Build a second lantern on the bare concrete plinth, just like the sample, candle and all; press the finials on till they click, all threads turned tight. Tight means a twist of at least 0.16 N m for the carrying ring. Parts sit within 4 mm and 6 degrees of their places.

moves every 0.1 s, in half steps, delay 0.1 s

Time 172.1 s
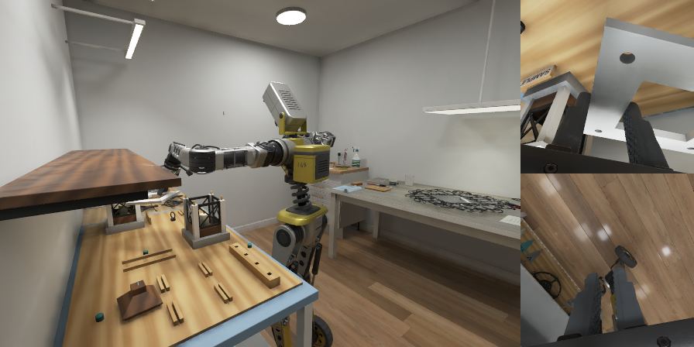C510 R541553657500600500597500526014e611514651 L386566512459591505489500401034e449524449

L565426520497466500500
L579444518496462502500
L594464519496454502500
L601484516498450503500
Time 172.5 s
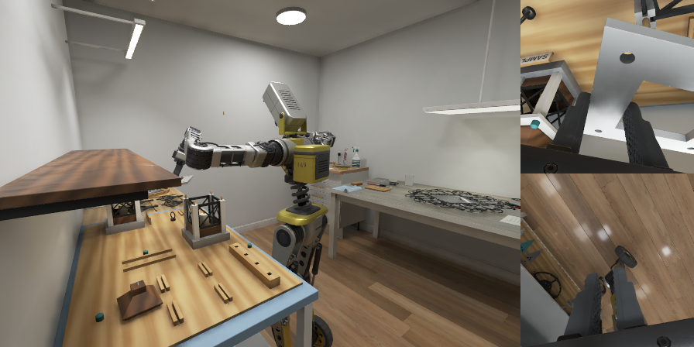C510 R541553657500600500597500526014e611514651 L401551515457590492517500401034e446520452

L595498514495448506500
L581516509495454506500e474470541
L564538508496468505500
L544554505499482502500
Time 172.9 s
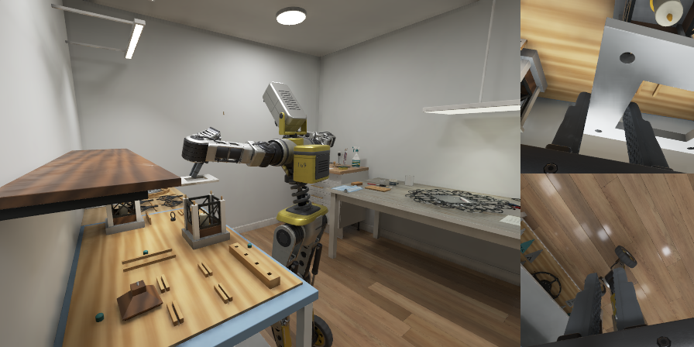C510 R541553657500600500597500526014e611514651 L420552518457587476550501414034e441515459

L522556501498490499500
L507546500498496499500
L502534501
L500520500
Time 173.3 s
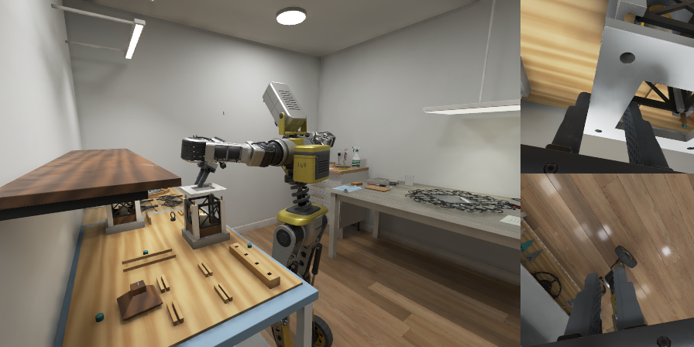C510 R541553657500600500597500526014e611514651 L424563518458586472556500417034e439515462

L501508498
L501502498
L500500500
hold
L500502500
L498508499
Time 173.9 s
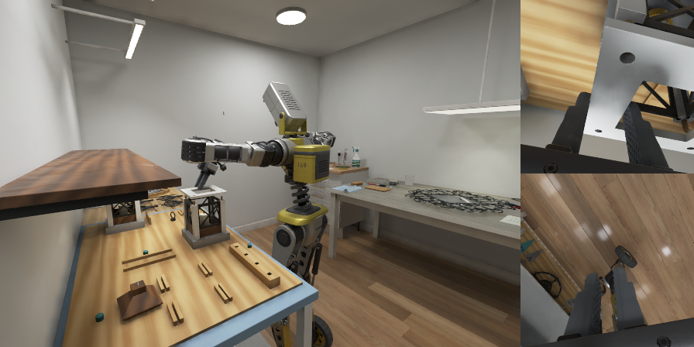C510 R541553657500600500597500526014e611514651 L424564518458587472556500417034e439516462

L498516499
L498520499
L500520500
L500520500
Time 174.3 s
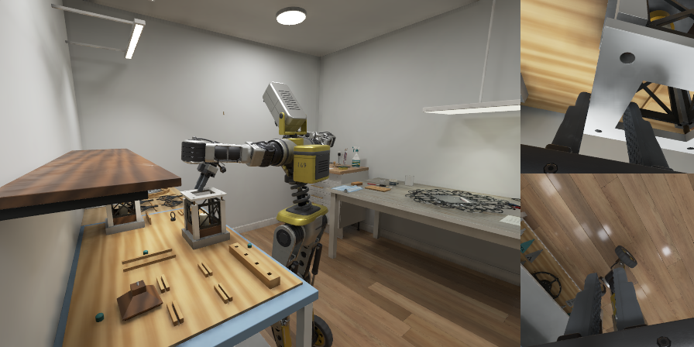C510 R541553657500600500597500526014e611514651 L424568518458587472556500417034e439517462

L500520500
L500518500
L500512500
hold
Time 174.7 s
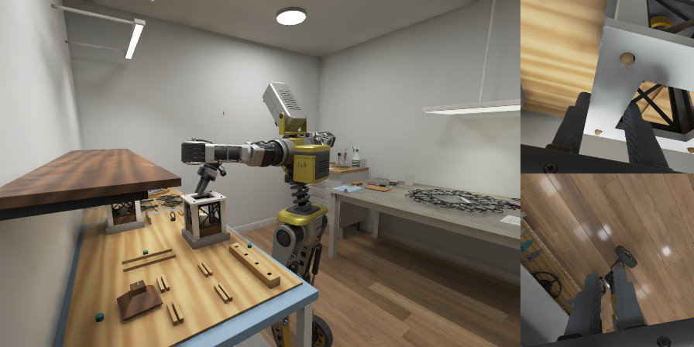C510 R541553657500600500597500526014e611514651 L424572518459587472556500417034e439518462

hold
L500502500
hold
L500502500500500500516
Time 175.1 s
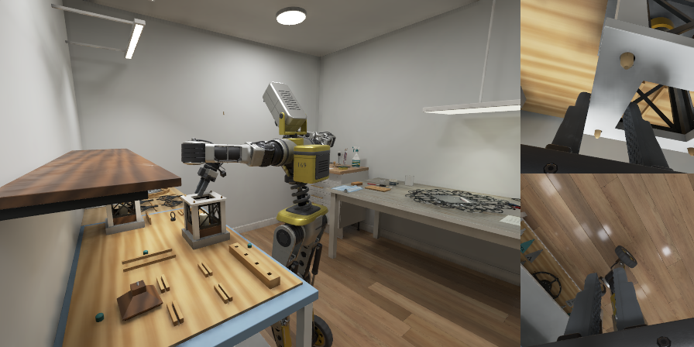C510 R541553657500600500597500526014e611514651 L424572518458586472556500417034e439518462

hold
hold
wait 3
L505490504
L510476507
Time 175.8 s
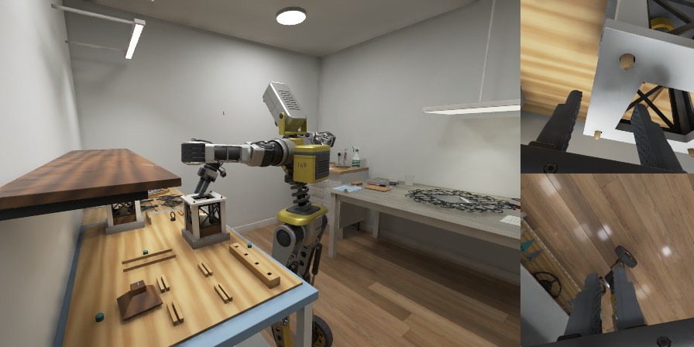C510 R541553657500600500597500526014e611514651 L424573518458586472556500417050e439518462

L516456509
L519444512e495472514
L513442510
L505448504
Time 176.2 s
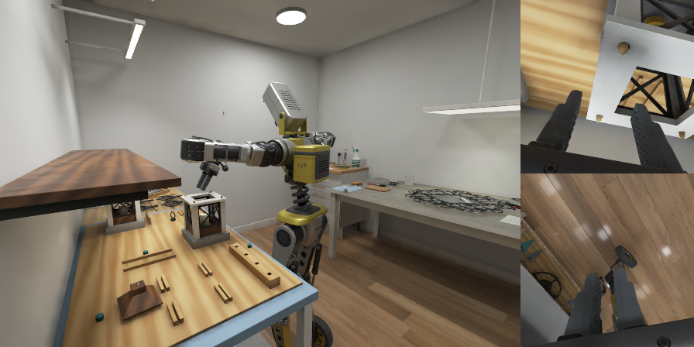C510 R541553657500600500597500526014e611514651 L427564520458587472556500417050e438515465

L500464500
L498478499
L498490499
hold
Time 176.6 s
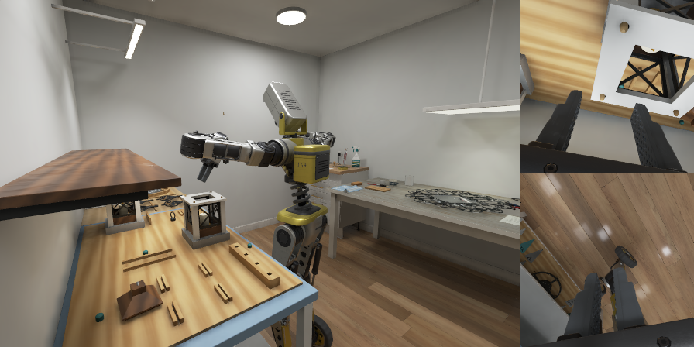C510 R541553657500600500597500526014e611514651 L428555521458587472556500417050e438512465

L500500500
hold
B500500501
B500500511
B500500527
R498500499 B500500544
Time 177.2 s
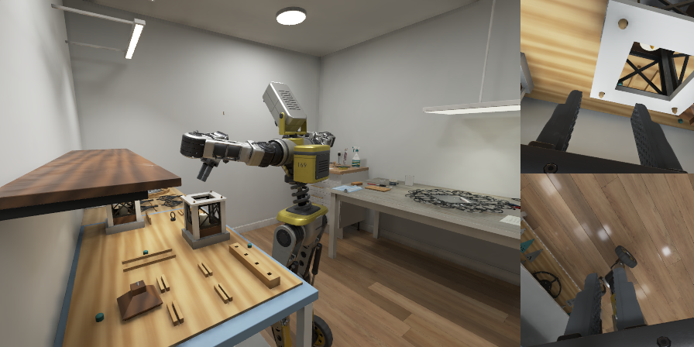C510 R540553657500600500596500527014e610514652 L428555519459586471557500418050e439512464

R497500498 L500500497 B500500556
B500500560
L501500498 B500500555
B500500543
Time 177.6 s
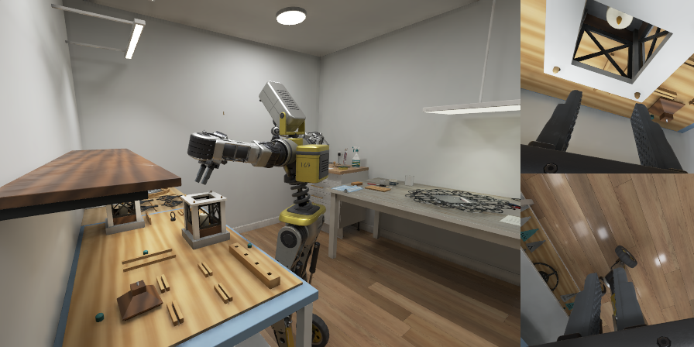C510 R521553654500600500591500542014e591514660 L432555501464587465569500428050e451512448

B500500526
R500500503 L499500502
R503500502 L499500504
R502500501
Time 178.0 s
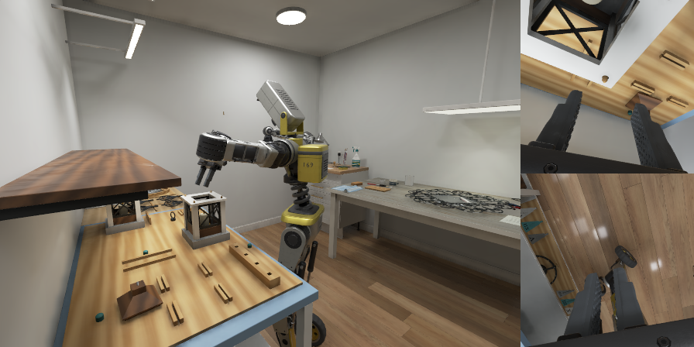C510 R510553652500600500587500550014e580514664 L436555491467587462575500434050e460512439

L500500500
hold
hold
hold
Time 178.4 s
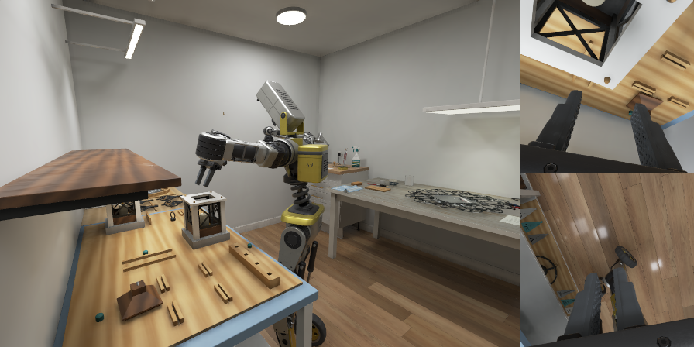C510 R511553652500600500587500550014e580514664 L436555491467586462575500434050e459512440

L494506488501500498500
L488516473502502497500
L477528450505504494500
L468538433506504492500
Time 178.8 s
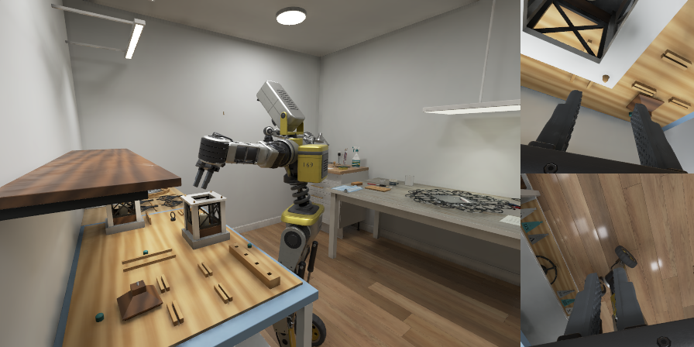C510 R511553652500600500587500550014e580514664 L434557487468588464574500433050e462514437

L465544423508504493500
L465544421509506492500
L467542425507506490500
L469540429507506490500
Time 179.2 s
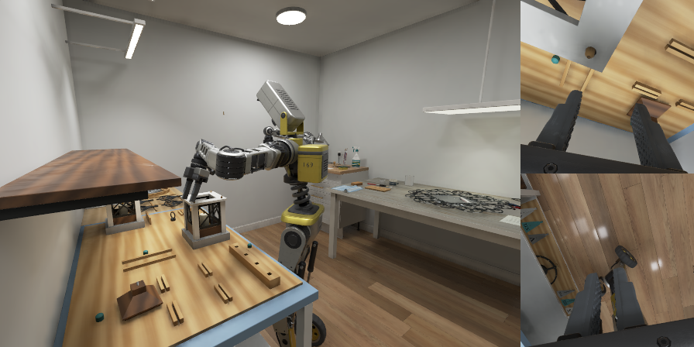C510 R511553652500600500587500550014e580514664 L426567470473592471572499430050e477525427

L472536434509506492500
L473536429508504493503e540524487
L465550398500502500500e544528488
L457562365492500507500e550524487
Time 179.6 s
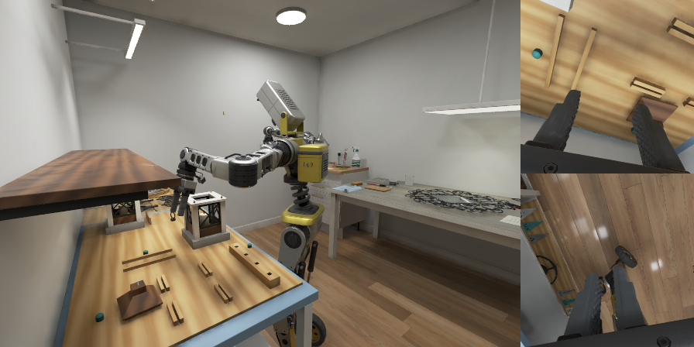C510 R511553652500600500587500550014e580514664 L420576454478595476569498428053e487530423

L474556359486500512500e553522490
L492540376484500515500
L502530388492502511500
L505528391501504506503
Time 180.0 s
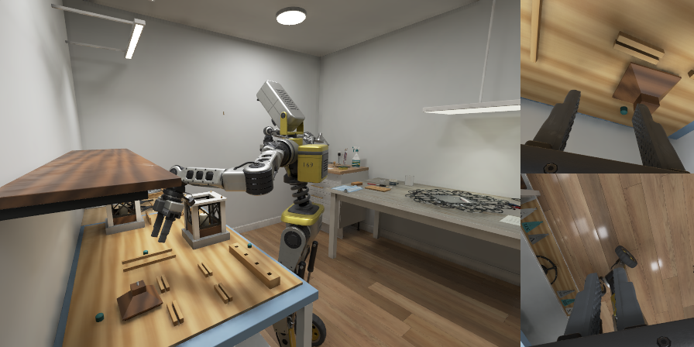C510 R511553652500600500587500550014e580514664 L415587426471590468569497428053e498535420

L505528398507506500500e531514499
L505526408510508497500e514512501
L500530430509510492500e492502501
L496532452507510490500
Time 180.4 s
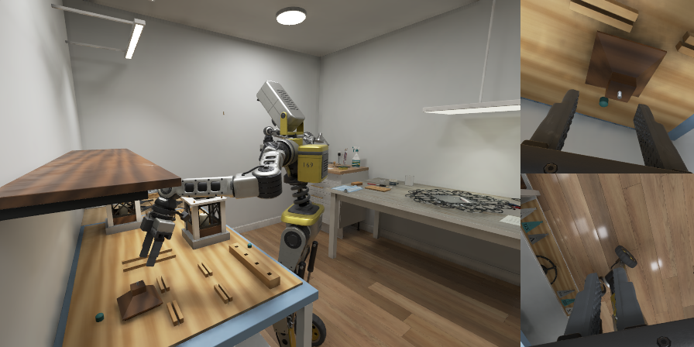C510 R511553652500600500587500550014e580514664 L416593404470592475566501425056e505537420

L492528474503506492500
L494520488
L497510498
hold
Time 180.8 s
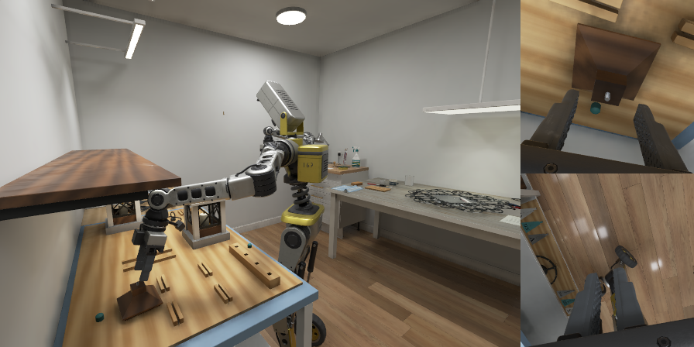C510 R511553652500600500587500550014e580514664 L415599399474594478563500422056e500536420

hold
hold
L498510496
L495522494
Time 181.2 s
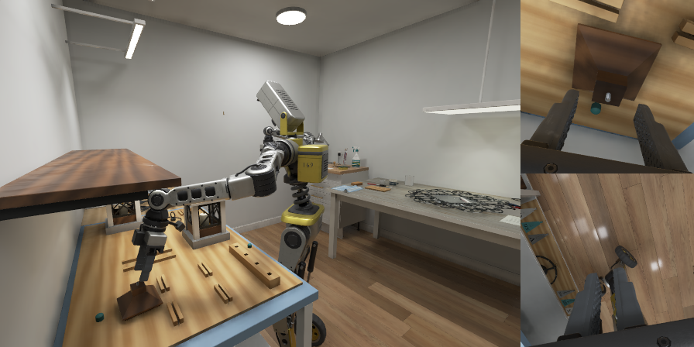C510 R511553652500600500587500550014e580514664 L415599399473594478563500422056e500536420

L492532491
L490536493502502501500
L492530494
L495518496500500500500e490504503
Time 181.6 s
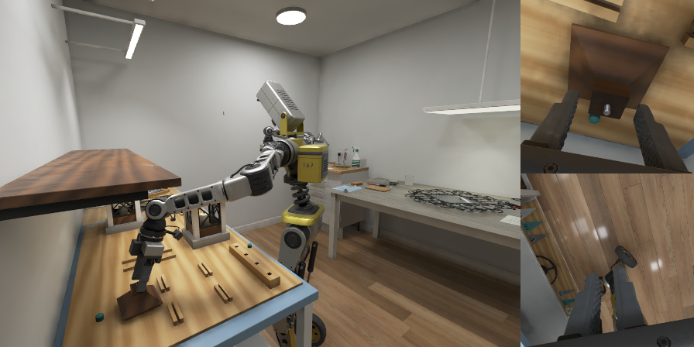C510 R511553652500600500587500550014e580514664 L413606397473594479562500422056e497535420

L497508498e493506502
hold
hold
L500500500500500500460
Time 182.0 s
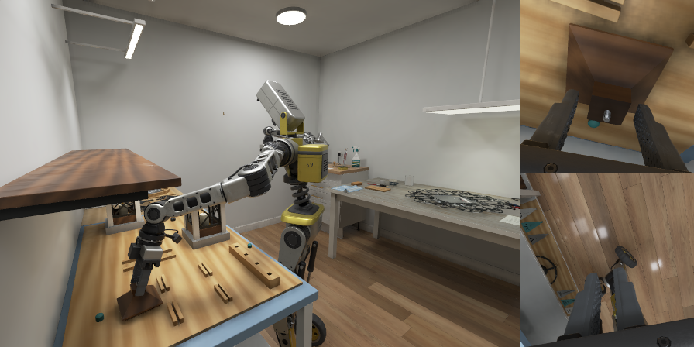C510 R511553652500600500587500550014e580514664 L412608397473594479562500422056e495536421

L500500500500500500460
L500500500500500500460
L500500500500500500490
L502500501500500500490
L503500500500500500490
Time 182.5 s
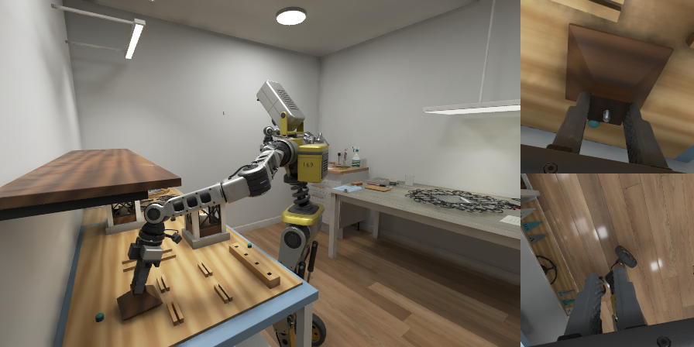C510 R511553652500600500587500550014e580514664 L412608397473594479562500422033e495536421

L501500498
hold
hold
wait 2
L499482502
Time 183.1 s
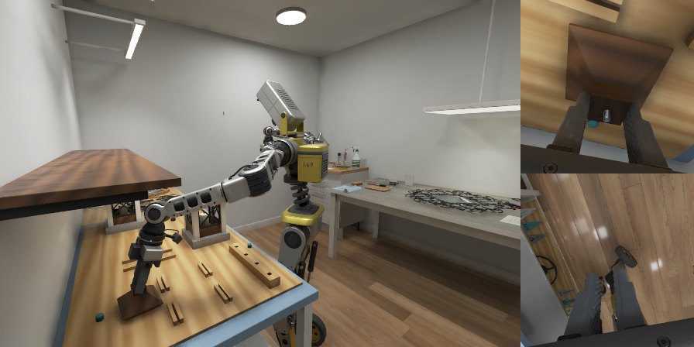C510 R511553652500600500587500550014e580514664 L413608397473594479562500422033e495536421

L501466506
L513456530
L528454556e542508494
L540460580500502500500e554512496
